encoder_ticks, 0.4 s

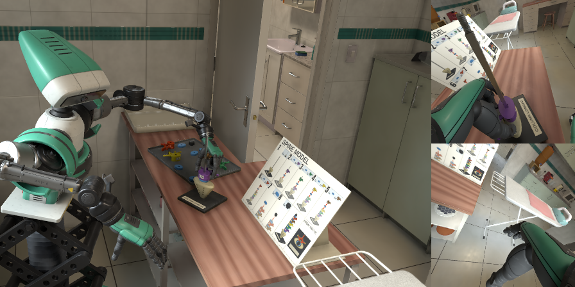R joints 54 133 -49 126 115 -39 2, 370 -456 227, 0 0 -100, 100 0 0, 96, tips 15 -12 123, 21 106 124, 4 106 125, -13 107 122, -28 104 102. L joints 92 62 -86 92 116 -55 -14, 540 197 128, -25 -28 -93, -76 65 1, 43, tips 15 -7 125, 15 -86 126, 6 -43 74, -10 -40 66, -21 -39 60. Torso joints 210. Base. Camera 495 -1348 958, 5 91 -41, 100 -2 7
2665,3558,1485,3486,3352,1601,2071,96,15,-12,123,21,106,124,4,106,125,-13,107,122,-28,104,102,3091,2756,1064,3093,3365,1421,1894,43,15,-7,125,15,-86,126,6,-43,74,-10,-40,66,-21,-39,60,210,0,0,2048

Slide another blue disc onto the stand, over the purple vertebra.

2667,3560,1485,3488,3352,1601,2071,96,15,-12,123,21,106,124,4,106,125,-13,107,122,-28,104,102,3101,2772,1107,2982,3391,1351,1852,43,15,-7,125,15,-86,126,6,-43,74,-10,-40,66,-21,-39,60,210,0,0,2048
